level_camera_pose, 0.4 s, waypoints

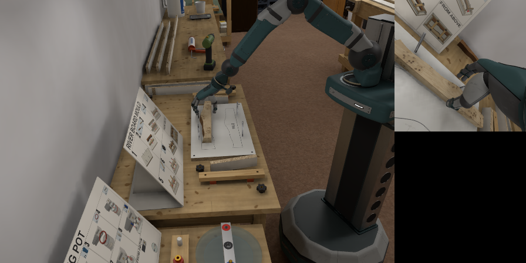R -6 695 1243, 0 99 10, -100 0 4, 63, tips 15 8 125, 24 86 126, 6 86 125. Base. Camera 732, -4 54 84, 100 7 0
R499674561500599510400500504063t500500500i500500500m500500500 B500500500

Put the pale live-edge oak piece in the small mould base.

R498684561501599510400500504063i501500500m500499500
